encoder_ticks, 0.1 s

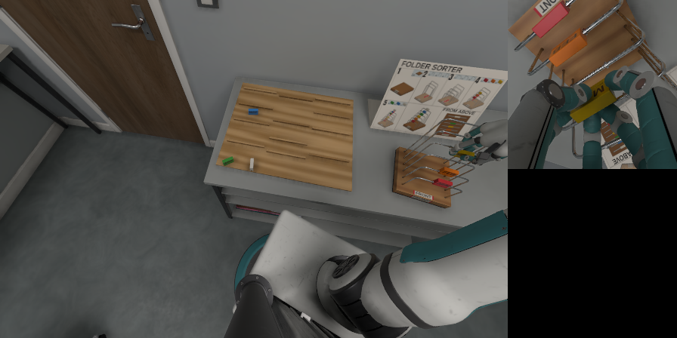R joints 23 23 96 6 54 -35, 601 -207 203, 14 2 -99, 98 16 15, 11, tips 0 -15 147, 30 -8 151, 7 10 147, -7 10 147, -26 -7 150. Torso joints 641. Base. Camera -4 215 765, 37 21 -90, 49 -87 0
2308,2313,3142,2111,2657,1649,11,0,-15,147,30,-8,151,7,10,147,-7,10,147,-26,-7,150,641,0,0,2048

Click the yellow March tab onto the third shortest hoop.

2308,2312,3143,2111,2657,1649,0,0,-5,143,17,-6,147,2,0,143,-4,0,142,-16,-6,146,641,0,0,2048
